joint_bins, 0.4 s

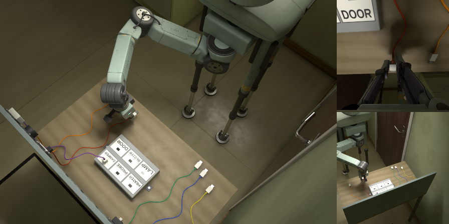R joints 69 110 -81 99 -61 104 41, 651 -130 66, -20 3 -98, -12 -99 0, 17. Torso joints 517. Camera 1004 316 1250, -35 -25 -90, -63 77 3

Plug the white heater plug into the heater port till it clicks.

133 134 155 155 107 97 152 0 128
